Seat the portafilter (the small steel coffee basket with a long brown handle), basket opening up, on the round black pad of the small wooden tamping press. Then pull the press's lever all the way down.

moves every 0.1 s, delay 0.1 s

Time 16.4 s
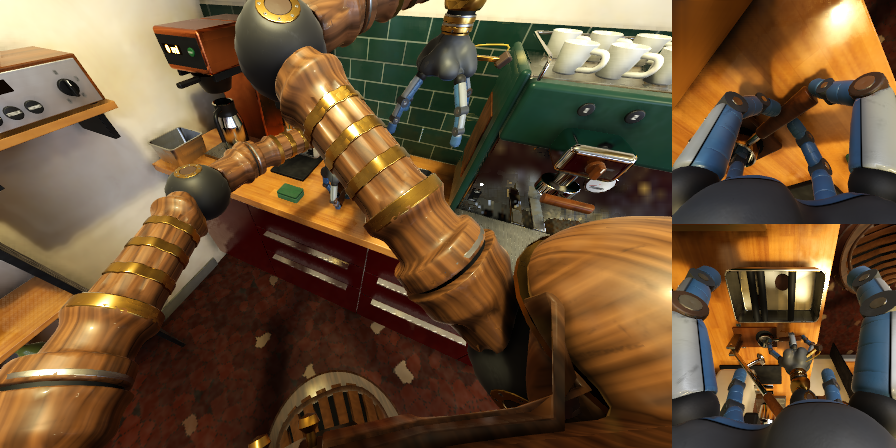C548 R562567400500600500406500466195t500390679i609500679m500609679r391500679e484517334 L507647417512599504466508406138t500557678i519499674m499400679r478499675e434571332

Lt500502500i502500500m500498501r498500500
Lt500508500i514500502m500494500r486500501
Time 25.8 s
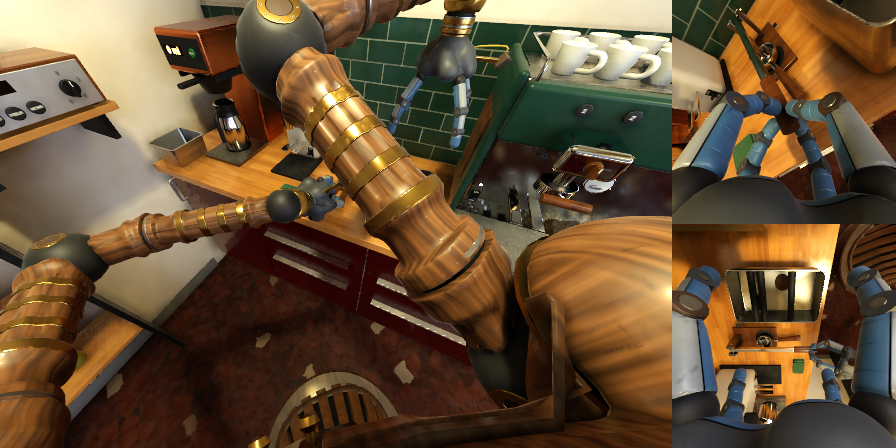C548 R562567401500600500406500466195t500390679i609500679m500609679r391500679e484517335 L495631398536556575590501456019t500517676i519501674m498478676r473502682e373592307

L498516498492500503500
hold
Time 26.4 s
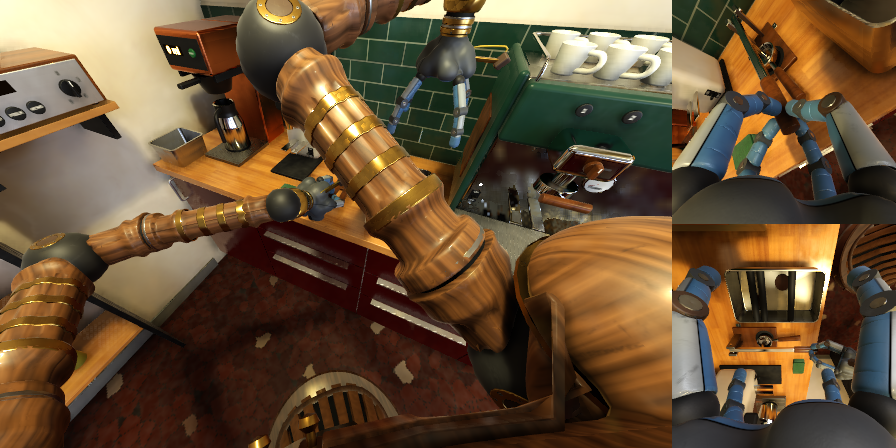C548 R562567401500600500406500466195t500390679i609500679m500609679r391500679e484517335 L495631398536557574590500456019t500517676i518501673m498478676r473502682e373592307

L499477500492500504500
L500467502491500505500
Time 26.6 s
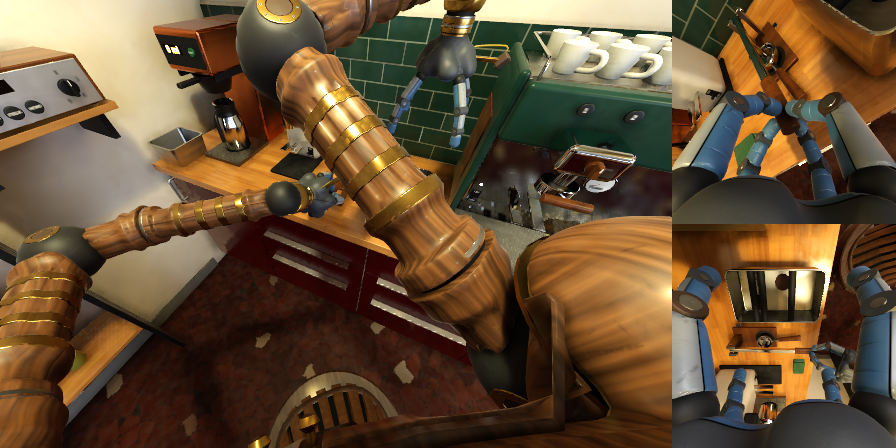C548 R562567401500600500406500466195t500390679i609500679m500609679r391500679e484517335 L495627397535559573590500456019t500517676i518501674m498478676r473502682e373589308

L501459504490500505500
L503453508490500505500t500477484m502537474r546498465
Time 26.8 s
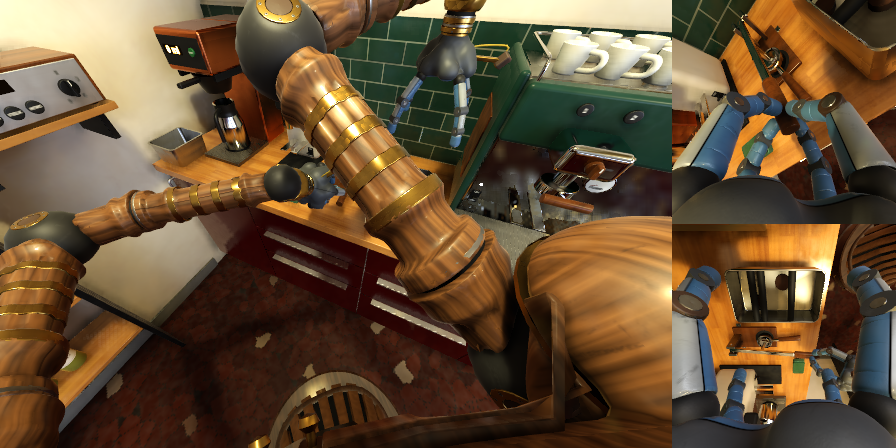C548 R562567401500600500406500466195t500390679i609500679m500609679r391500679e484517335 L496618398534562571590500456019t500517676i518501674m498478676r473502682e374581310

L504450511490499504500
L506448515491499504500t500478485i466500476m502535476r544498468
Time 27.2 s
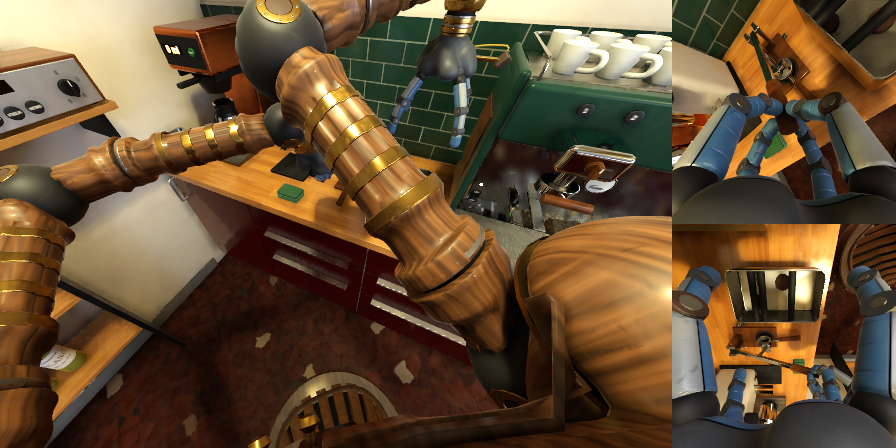C548 R562567401500600500406500466195t500390679i609500679m500609679r391500679e484517334 L498597404531571563590500456020t500517676i517501676m499478676r475502680e381561316

L511452524494500503500t500484490i475499483m500527484r532499481
L511456525495500503500t500494497i491500495m500510495r511500495
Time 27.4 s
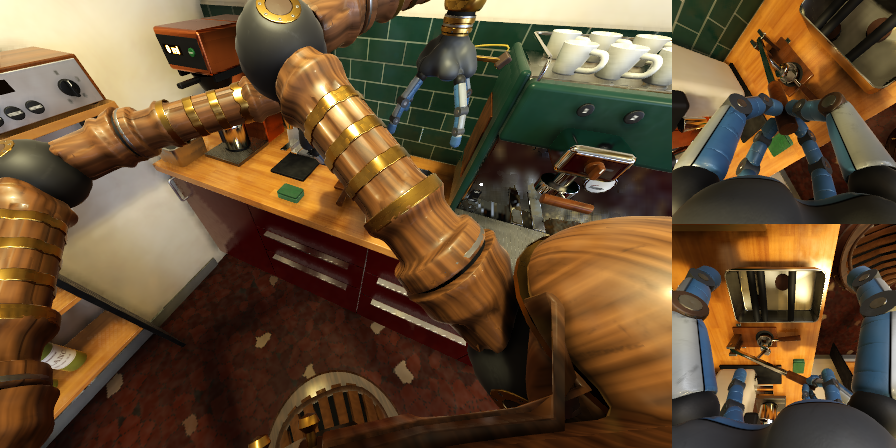C548 R562567401500600500406500466195t500390679i609500679m500609679r391500679e484517334 L500587409529575559590500456020t500517676i516501675m499478676r475502679e387552319

L511462524496500502500t500501500i501500500m499500500r499500501
L510471520498500501500t500501500i502500500m499499500r498500501
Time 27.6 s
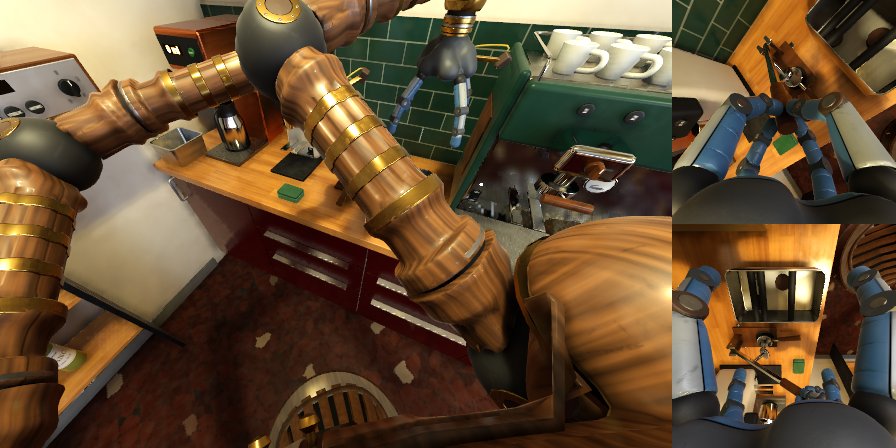C548 R562567401500600500406500466195t500390679i609500679m500609679r391500679e484517334 L503578414527579556590500456021t500518677i516501676m500477677r475502680e395545321

L507479515499500501500t500501499i503500500m499498499r498499500
L506483512499500501500t500502500i503500500r498499500
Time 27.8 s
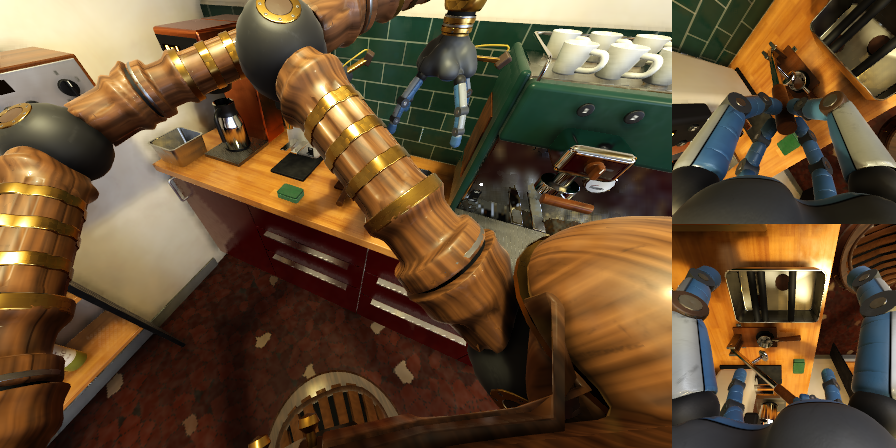C548 R562567401500600500406500466195t500390679i609500679m500609679r391500679e484517334 L505572419527580554590500456024t500519677i518501676m499475677r473502681e402541323

L505484511499499501500t500507500i508499501m500494500r493499499
R499499498 L504484508499499501500t500516501i517499501m500485501r489499499
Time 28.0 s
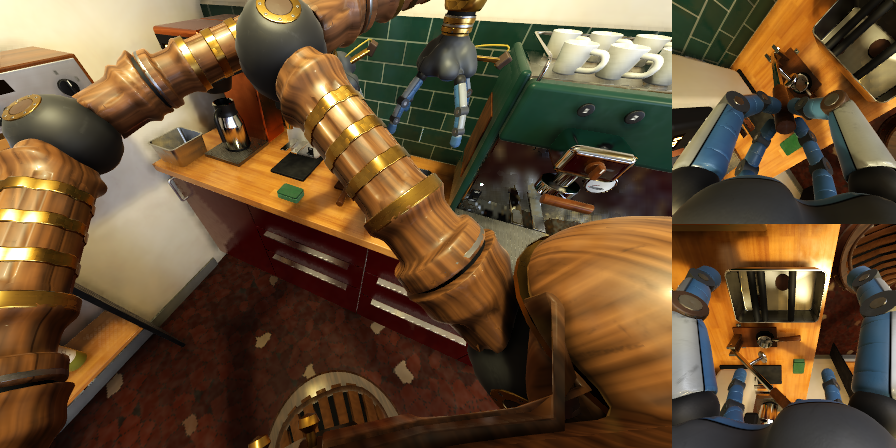C548 R562567400500600500406500466195t500390679i609500679m500609679r391500679e484517334 L506569421526581553590500456027t500521677i521501676m499474676r472502680e406539324

L502482503499500501500t500519502i525499502m501480502r486499499
L495475490t500520502i530499501m501479502r484499500
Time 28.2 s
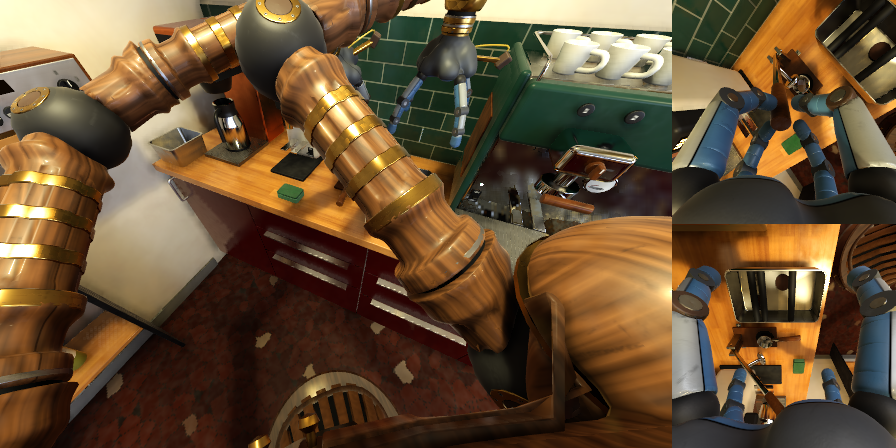C548 R562567400500600500406500466195t500390679i609500679m500609679r391500679e484517334 L507566423525582552590500457045t500531677i530500677m499466677r466501679e410537324

L490468478t500519501m501481501r483499500
L487464472t500514501i512500501m500487501r486499500
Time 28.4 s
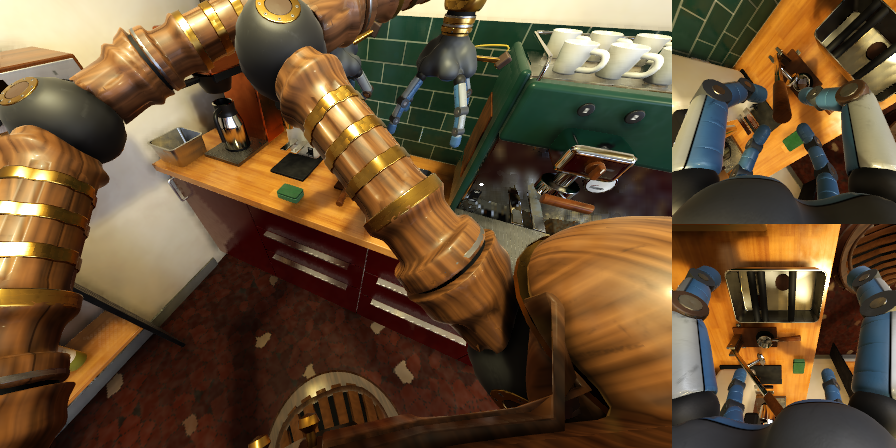C548 R562567400500600500406500466195t500390679i609500679m500609679r391500679e484517334 L506560420525582551590500456070t500543679i548500678m500453678r457500679e411534323

L486466473m500494500
L490474479t500503500i500500501m500499500
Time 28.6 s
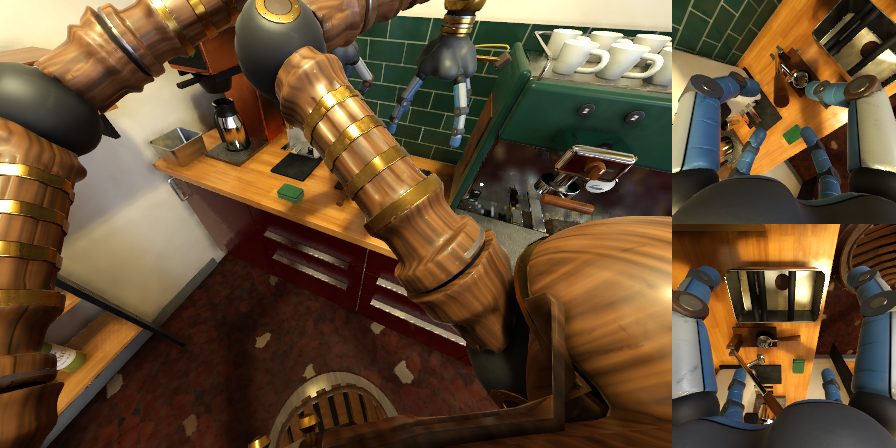C548 R562567400500600500406500466195t500390679i609500679m500609679r391500679e484517334 L503552415525582552590500456088t500553679i555500679m500445679r448500679e407530321

L495485487i499500500
L498493494
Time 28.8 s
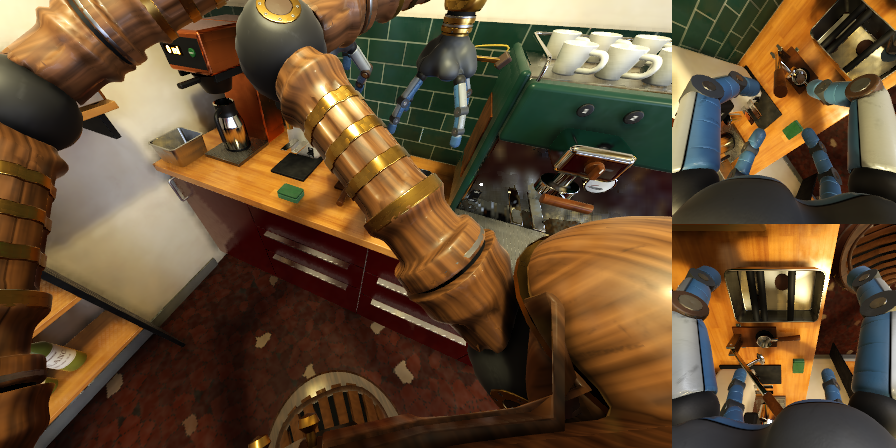C548 R562567401500600500406500466195t500390679i609500679m500609679r391500679e484517335 L502547411525582552590500456090t500554679i556500679m500445679r446500679e404527319

hold
hold
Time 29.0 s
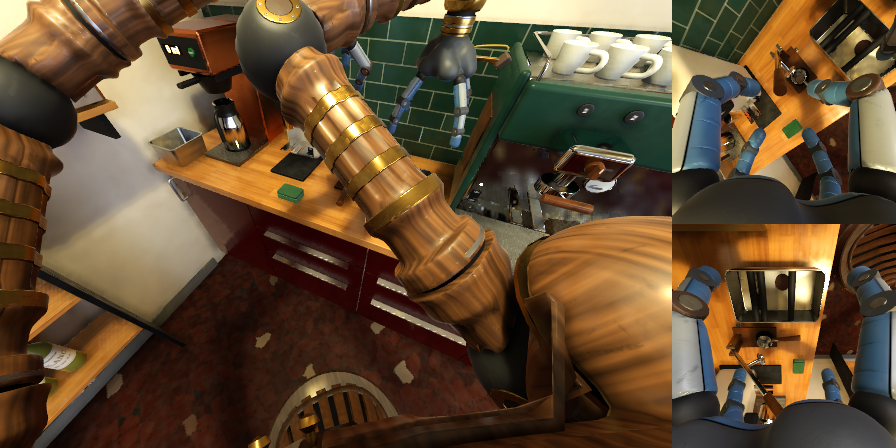C548 R562567401500600500406500466195t500390679i609500679m500609679r391500679e484517334 L501546410525582552590500456090t500554679i555500679m500445679r445500679e404526318

hold
hold
hold
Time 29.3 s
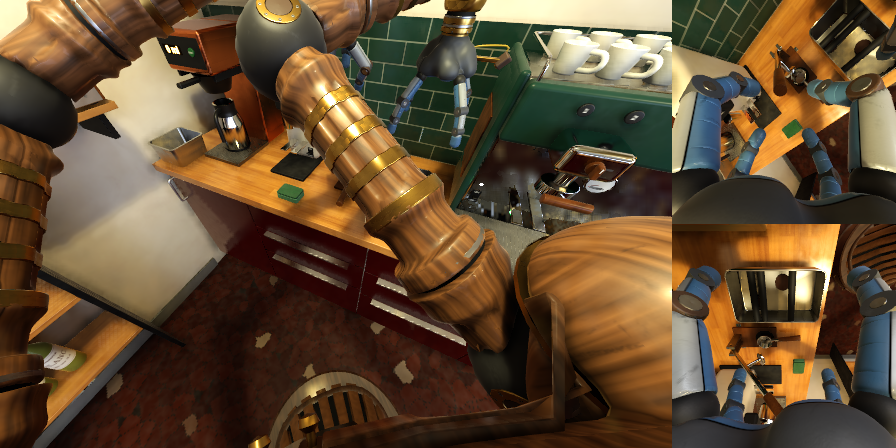C548 R562567401500600500406500466195t500390679i609500679m500609679r391500679e484517334 L501546410525582552590500456090t500554679i555500679m500445679r445500679e404526318

L499499498
L498498498
hold
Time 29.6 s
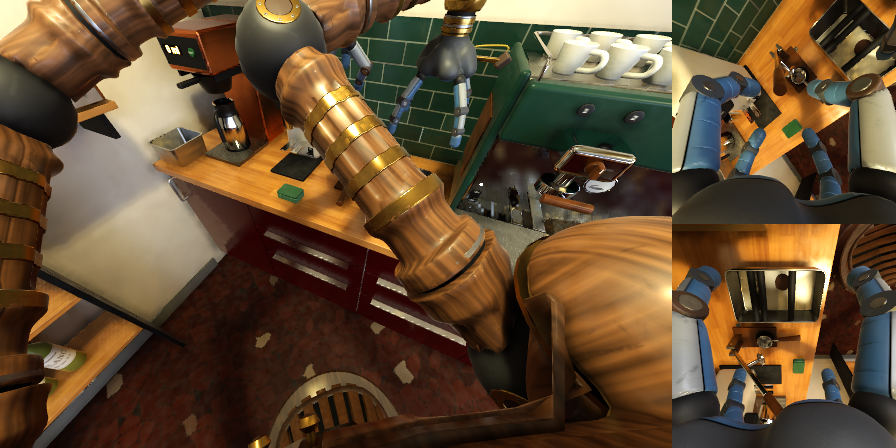C548 R562567401500600500406500466195t500390679i609500679m500609679r391500679e484517334 L501546410525582552590500456090t500554679i555500679m500445679r445500679e404526318

L499499498
hold
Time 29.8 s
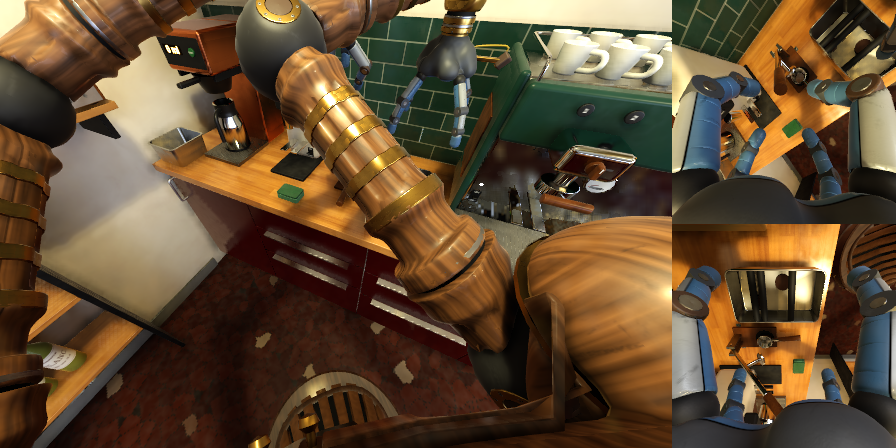C548 R562567401500600500406500466195t500390679i609500679m500609679r391500679e484517334 L501546410525582552590500456090t500554679i555500679m500445679r445500679e404526318

hold
hold
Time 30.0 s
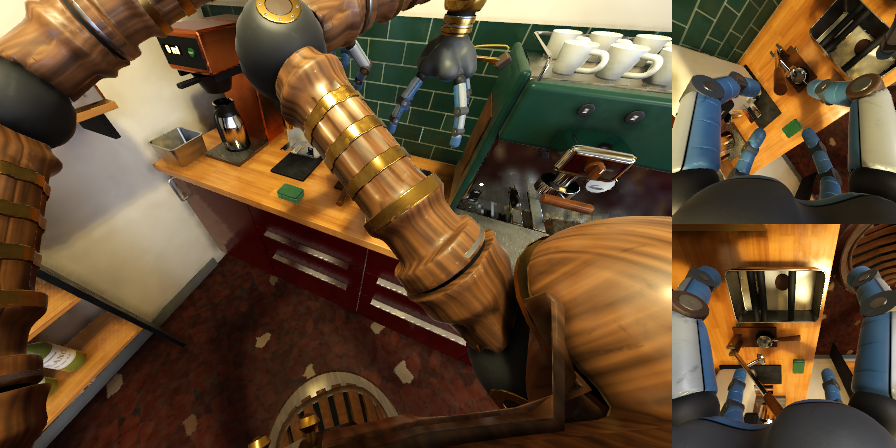C548 R562567401500600500406500466195t500390679i609500679m500609679r391500679e484517334 L501546410525582552590500456090t500554679i555500679m500445679r445500679e404526318

hold
hold
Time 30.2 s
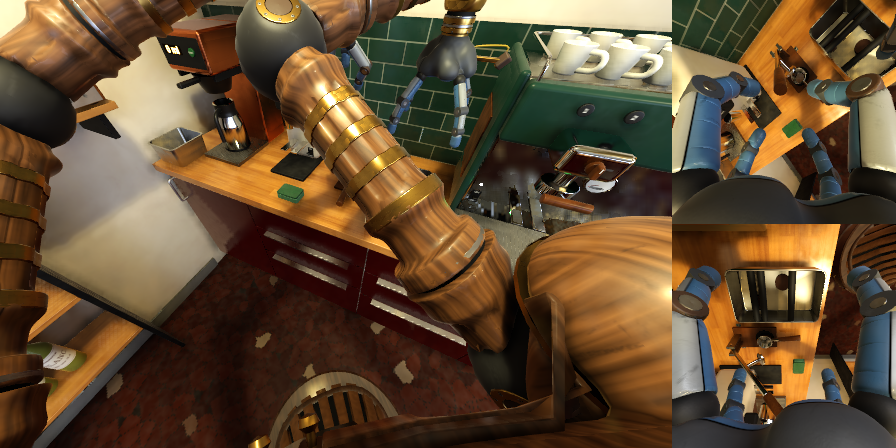C548 R562567401500600500406500466195t500390679i609500679m500609679r391500679e484517334 L501546410525582552590500456090t500554679i555500679m500445679r445500679e404526318

hold
hold
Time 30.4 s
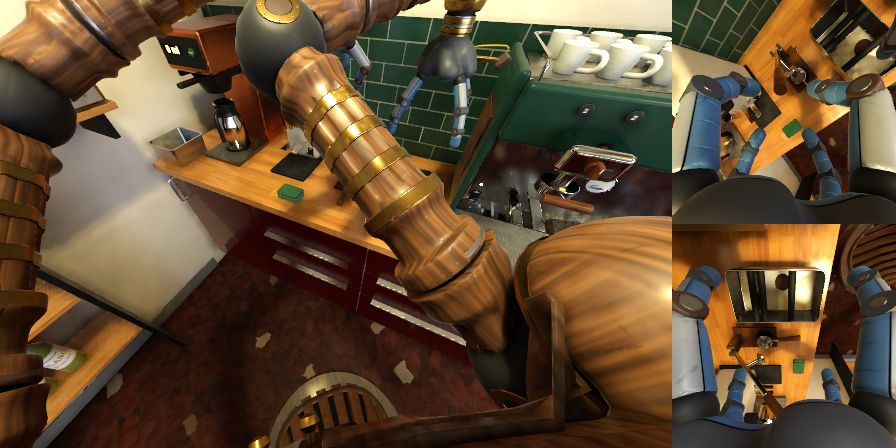C548 R562567401500600500406500466195t500390679i609500679m500609679r391500679e484517334 L501546410525582552590500456090t500554679i555500679m500445679r445500679e404526318

done
